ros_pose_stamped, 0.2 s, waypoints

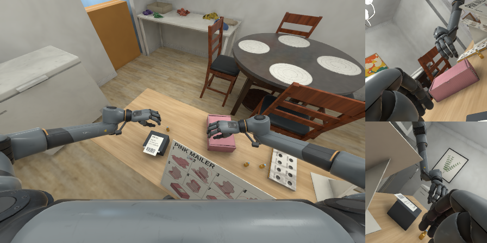R 432 -158 157, 5 50 -86, 9 86 50, 21, tips 17 28 124, 25 65 125, 6 65 124, -14 65 121. L 511 151 155, 10 -50 -86, -18 84 -51, 20, tips 17 -29 124, 25 -65 125, 6 -65 124, -14 -65 121. Base. Head 0 54. Camera 123 0 721, 58 0 -81, 0 -100 0
right_pose: {position: {x: 0.4315, y: -0.1576, z: 0.1568}, orientation: {x: 0.049, y: 0.964, z: 0.261, w: 0.011}}
right_gripper: {position: 0.0207}
right_thumb: {thumb_x: 0.0167, thumb_y: 0.0280, thumb_z: 0.1238}
right_index: {index_x: 0.0252, index_y: 0.0653, index_z: 0.1248}
right_middle: {middle_x: 0.0056, middle_y: 0.0651, middle_z: 0.1241}
right_ring: {ring_x: -0.0142, ring_y: 0.0650, ring_z: 0.1212}
left_pose: {position: {x: 0.5108, y: 0.1511, z: 0.1553}, orientation: {x: -0.103, y: 0.959, z: -0.263, w: 0.026}}
left_gripper: {position: 0.0196}
left_thumb: {thumb_x: 0.0168, thumb_y: -0.0288, thumb_z: 0.1239}
left_index: {index_x: 0.0251, index_y: -0.0648, index_z: 0.1246}
left_middle: {middle_x: 0.0056, middle_y: -0.0650, middle_z: 0.1244}
left_ring: {ring_x: -0.0142, ring_y: -0.0653, ring_z: 0.1208}
base: {forward: 0.0000, left: 0.0000, turn_left: 0.000}
head: {pan: 0.000, tilt: 0.950}

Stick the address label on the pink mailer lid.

right_pose: {position: {x: 0.4311, y: -0.1573, z: 0.1570}, orientation: {x: 0.049, y: 0.964, z: 0.260, w: 0.011}}
right_gripper: {position: 0.0205}
right_thumb: {thumb_x: 0.0167, thumb_y: 0.0282, thumb_z: 0.1230}
right_index: {index_x: 0.0251, index_y: 0.0654, index_z: 0.1248}
right_middle: {middle_x: 0.0056, middle_y: 0.0651, middle_z: 0.1240}
right_ring: {ring_x: -0.0145, ring_y: 0.0649, ring_z: 0.1212}
left_pose: {position: {x: 0.5104, y: 0.1514, z: 0.1555}, orientation: {x: -0.103, y: 0.959, z: -0.263, w: 0.026}}
left_gripper: {position: 0.0310}
left_thumb: {thumb_x: 0.0158, thumb_y: -0.0158, thumb_z: 0.1259}
left_index: {index_x: 0.0261, index_y: -0.0799, index_z: 0.1276}
left_middle: {middle_x: 0.0056, middle_y: -0.0540, middle_z: 0.1164}
left_ring: {ring_x: -0.0142, ring_y: -0.0593, ring_z: 0.1178}
head: {pan: -0.001, tilt: 0.949}
